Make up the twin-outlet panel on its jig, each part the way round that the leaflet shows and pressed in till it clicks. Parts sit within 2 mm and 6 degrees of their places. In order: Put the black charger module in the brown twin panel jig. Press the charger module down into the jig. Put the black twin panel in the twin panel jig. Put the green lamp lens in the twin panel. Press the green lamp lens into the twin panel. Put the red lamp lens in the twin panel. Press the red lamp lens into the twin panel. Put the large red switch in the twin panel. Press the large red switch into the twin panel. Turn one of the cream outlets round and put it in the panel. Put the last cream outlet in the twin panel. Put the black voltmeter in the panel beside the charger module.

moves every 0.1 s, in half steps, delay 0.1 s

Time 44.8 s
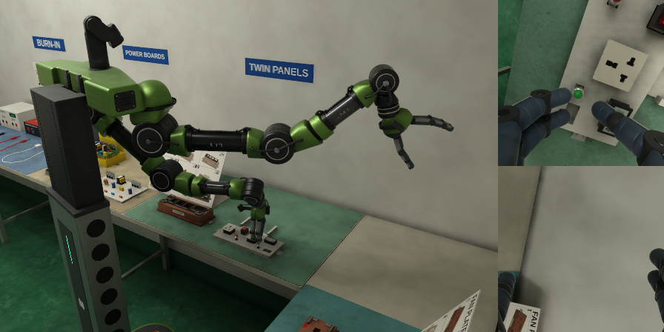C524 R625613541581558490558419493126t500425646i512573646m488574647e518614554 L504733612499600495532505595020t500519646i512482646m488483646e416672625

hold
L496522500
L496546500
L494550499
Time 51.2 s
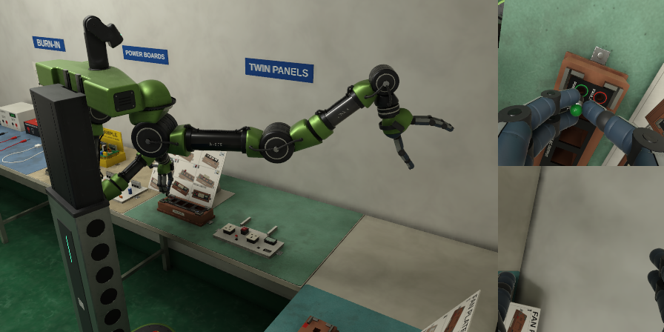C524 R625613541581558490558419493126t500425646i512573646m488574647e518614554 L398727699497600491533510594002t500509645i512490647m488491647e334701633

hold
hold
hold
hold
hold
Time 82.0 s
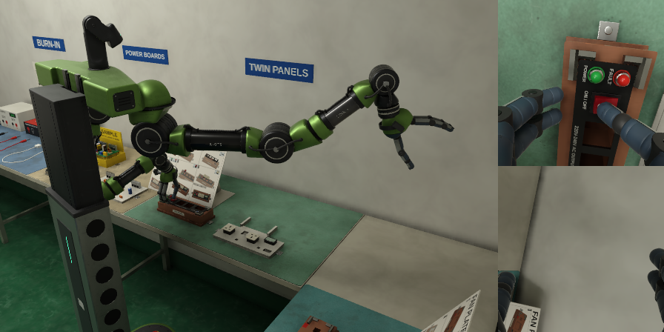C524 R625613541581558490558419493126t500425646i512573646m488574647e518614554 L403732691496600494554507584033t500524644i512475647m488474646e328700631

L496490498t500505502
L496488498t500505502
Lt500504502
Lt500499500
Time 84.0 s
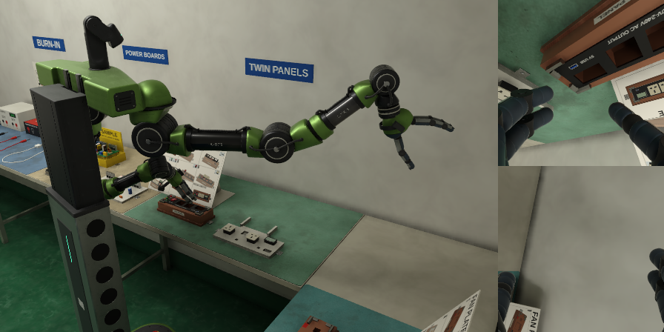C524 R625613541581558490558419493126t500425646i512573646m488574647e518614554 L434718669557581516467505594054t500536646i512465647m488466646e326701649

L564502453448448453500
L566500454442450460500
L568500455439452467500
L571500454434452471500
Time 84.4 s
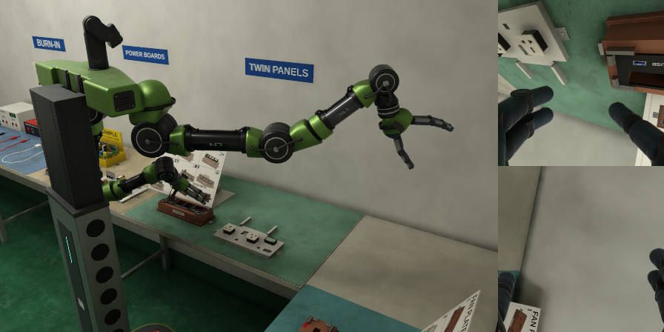C524 R625613541581558490558419493126t500425646i512573646m488574647e518614554 L446718660572569511447544572054t500536646i512465647m488466646e334702648

L570500451430454478500
L570498451429454484500
L570498451427454488500
L572498451427454492500
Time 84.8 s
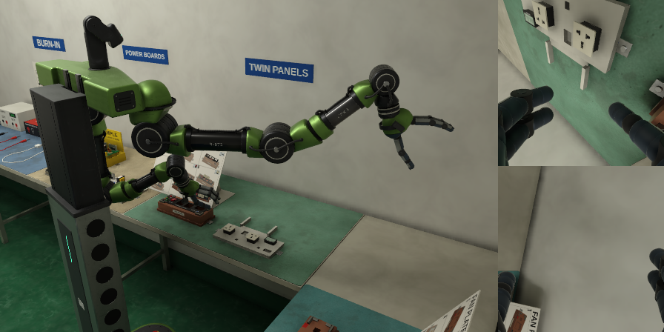C524 R625613541581558490558419493126t500425646i512573646m488574647e518614554 L458718651577564505438572531054t500536646i512465647m488466646e347704647

L575498450426456494500
L578498449427456497500
L579498447426456498500
L582498445427454504500
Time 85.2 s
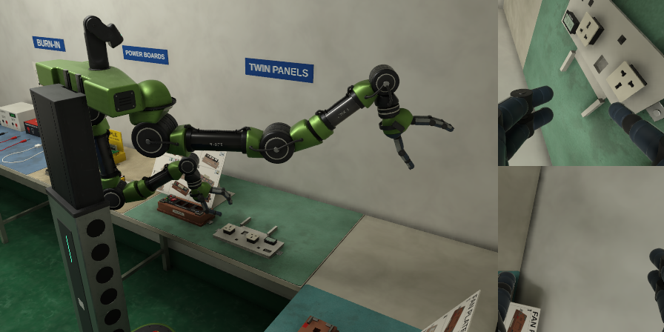C524 R625613541581558490558419493126t500425646i512573646m488574647e518614554 L472718642577563498438576481054t500536646i512465647m488466646e359703647

L585498444431454510500
L585502444440454527500
L582506446451456544500
L577514451463458560500
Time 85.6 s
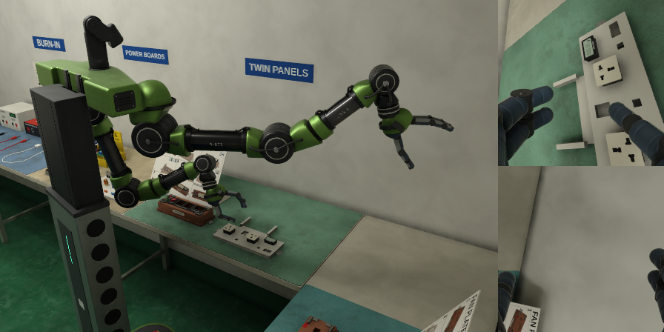C524 R625613541581558490558419493126t500425646i512573646m488574647e518614554 L484719633572570495441557443054t500536646i512465647m488466646e371701647

L570522456473460570500
L557532463484464576500
L542536473495470577500
L526536485501476573500
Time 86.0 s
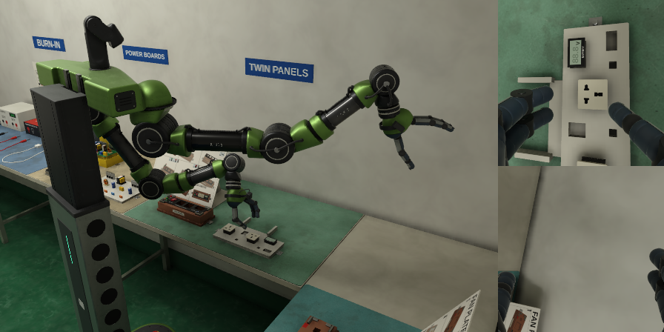C524 R625613541581558490558419493126t500425646i512573646m488574647e518614554 L497725625533594497441518422054t500536646i512465647m488465646e403687644

L514534492504482568500
L505532496504490548500
L496528498504496527500
L494522499
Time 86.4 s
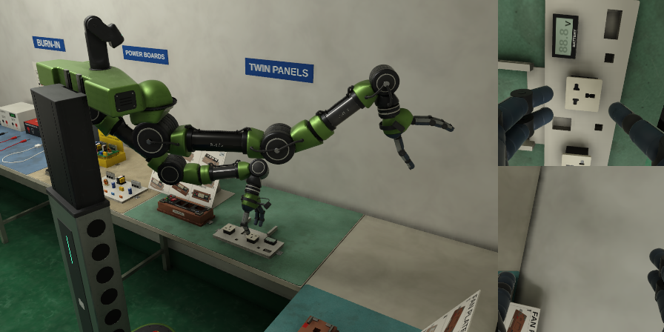C524 R626613541581558490558419493126t500425646i512573646m488574647e518614554 L498731624502600502444502417054t500536646i512465647m488465646e420672643

hold
hold
hold
hold
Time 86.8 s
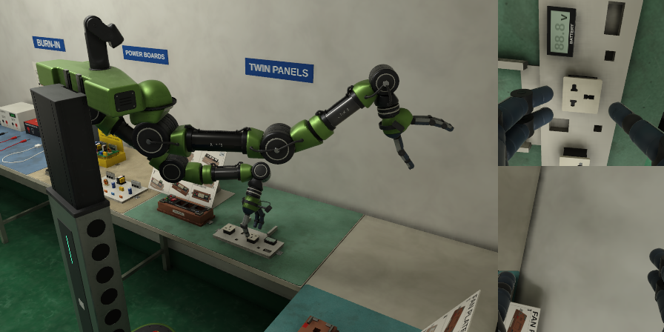C524 R625613541581558490558419493126t500425646i512573646m488574647e518614554 L498733624501600502444502417054t500536646i512465647m488465646e420672643

L497518501
L497536501
L497540501
L497530501
L496516500499500497500
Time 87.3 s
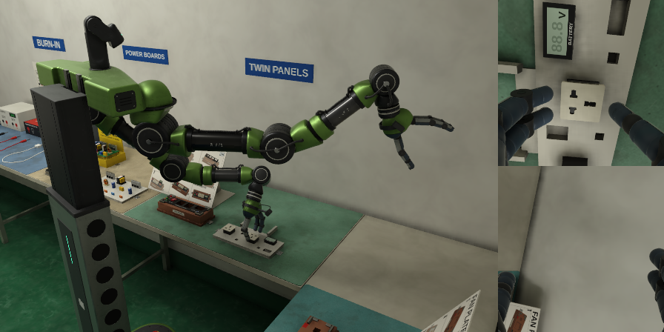C524 R625613541581558490558419493126t500425646i512573646m488574647e518614554 L498738624500600502444502417054t500536646i512465647m488465646e421671643

hold
hold
hold
hold
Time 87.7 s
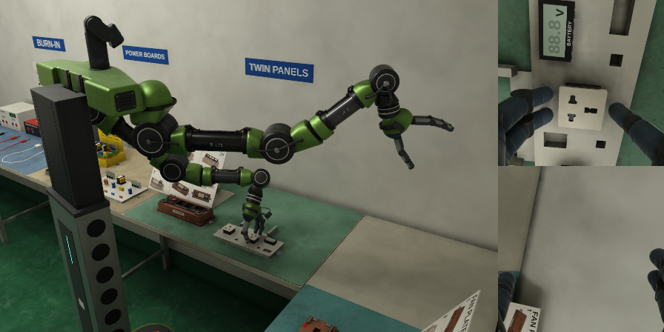C524 R625613541581558490558419493126t500425646i512573646m488574647e518614554 L498740624501600502444502417054t500536646i512465647m488465646e421671643

hold
hold
L496496500
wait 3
Lt500491500i500509500m500508500
Lt500488500i500512500m500512500
Lt500491500i500508500m500508500
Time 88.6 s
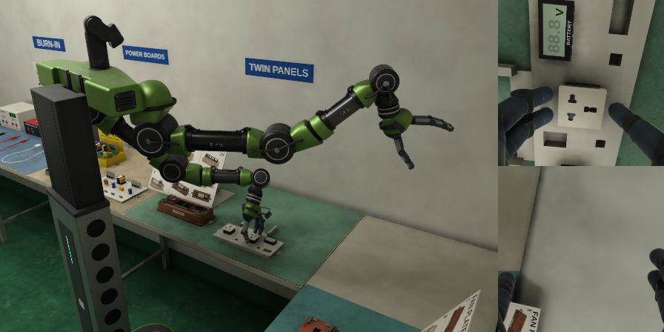C524 R625613541581558490558419493126t500425646i512573646m488574647e518614554 L498740624501600502444502417051t500535646i512466647m488467647e421671643

Lt500496499i500503499m500503500
Lt500491497i500506498m500506498
Lt500486495i500510497m500510497
L496490500
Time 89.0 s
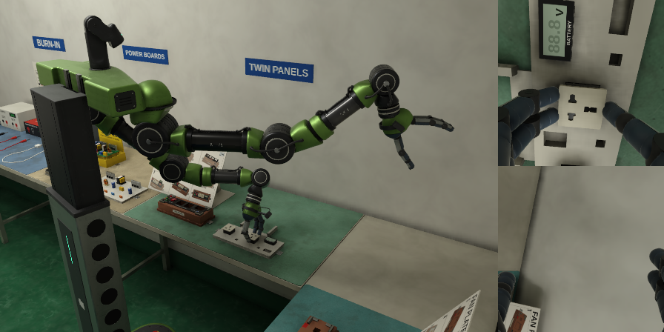C524 R625613541581558490558419493126t500425646i512573646m488574647e518614554 L498740624501600502444502417040t500528646i512472647m488472647e421671643

L496476500t500486496i500513497m500512497
L496458500498502495500m500513497
L496440500498504483500
L492434502498510467500
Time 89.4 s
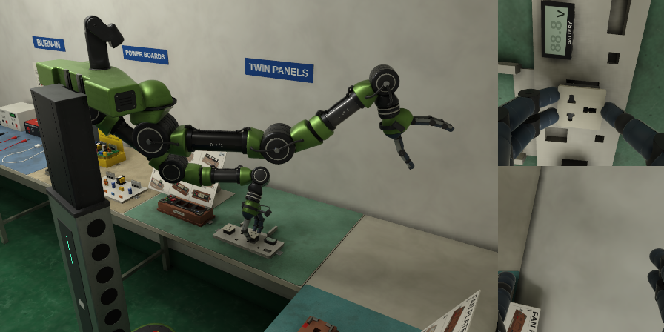C524 R625613541581558490558419493126t500425646i512573646m488574647e518614554 L498735624503600501443503418039t500528645i512472647m488472647e418674643

L484442505497514446500
L475452512496520432500
L464456519500526425500
L455458528508532422500
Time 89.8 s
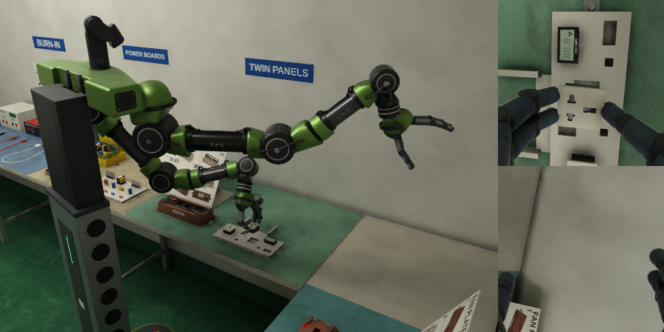C524 R625613541581558490558419493126t500425646i512573646m488574647e518614554 L496726625534594497440519422039t500528645i512472647m488472647e400689645

L443464537518538425500
L435472544530542432500
L427480551541546445500
L423486554554546459500
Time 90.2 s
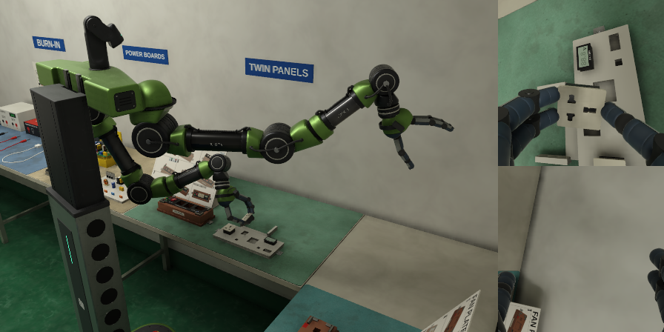C524 R625613541581558490558419493126t500425646i512573646m488574647e518614554 L488719631569572493439552440039t500528645i512472647m488472647e376700647

L419494556564546475500
L422496555570546488500
L425500555573546496500
L427500554574546502500
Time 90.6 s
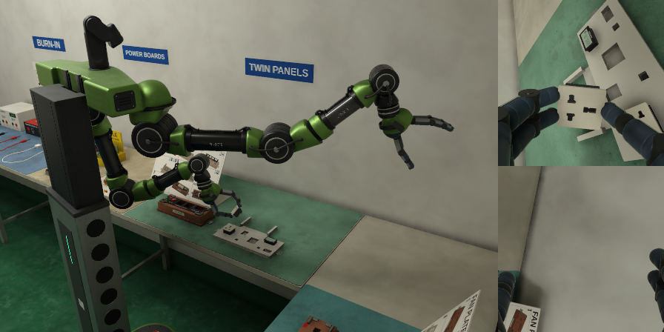C524 R625613541581558490558419493126t500425646i512573646m488574647e518614554 L476718641578562497438577482039t500528645i512472647m488472647e361703647

L428500552575546504500
L429498550576546507500
L430498549574546511500
L432500550572546514500
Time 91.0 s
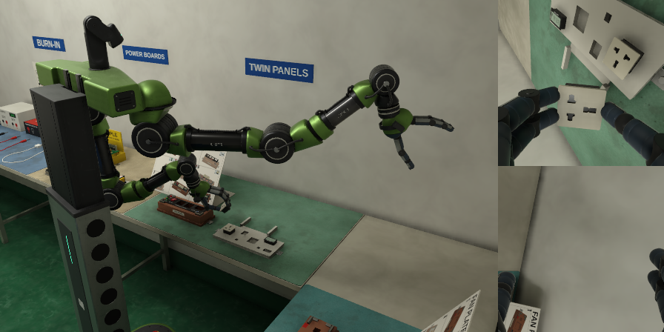C524 R625613541581558490558419493126t500425646i512573646m488574647e518614554 L464718651577563502440573533039t500528645i512472647m488472647e350704647

L435500549572546519500
L435498549569546524500
L436498547566548529500
L437496548561550535500
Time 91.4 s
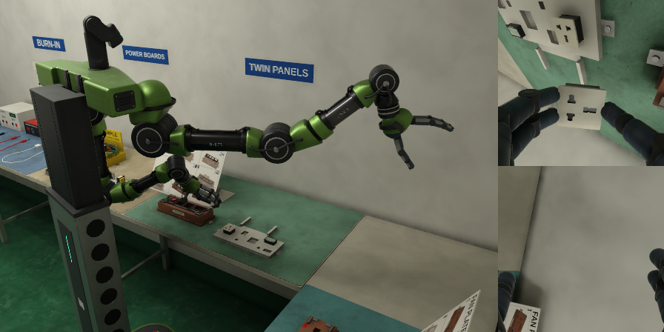C524 R625613541581558490558419493126t500425646i512573646m488574647e518614554 L454718658573568508448548570039t500528645i512472647m488472647e342703648

L437498548555552541500
L437498548550552546500
L437498550545554547500
L433498552543558546500
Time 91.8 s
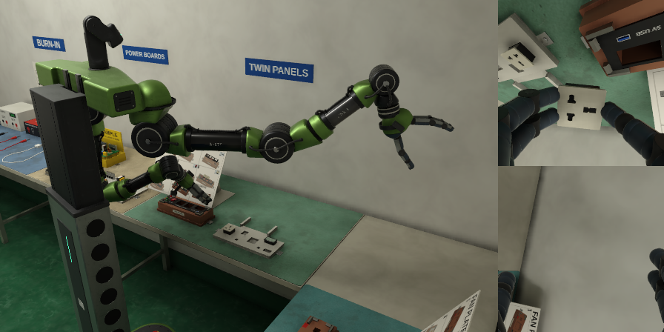C524 R625613541581558490558419493126t500425646i512573646m488574647e518614554 L442718668557581513471506595039t500528645i512472647m488472647e334702648

L426498556541562543500
L424498556536564542500
L424500556524564547500
L428504557509560555500
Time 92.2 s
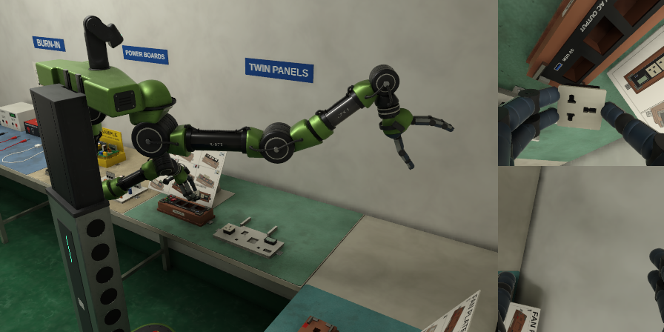C524 R625613541581558490558419493126t500425646i512573646m488574647e518614554 L432718676542590515504482598039t500528645i512472647m488472647e327701645

L433508557494556561500
L439516553485552558500
L450528546480546549500
L461538534484534534500
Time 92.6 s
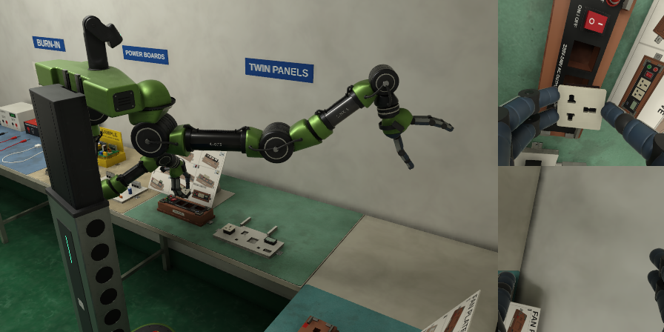C524 R625613541581558490558419493126t500425646i512573646m488574647e518614554 L419720687510599503545492589039t500528645i512472647m488472647e333702640

L476538519489520519500
L485530508
L493516501
L496508500
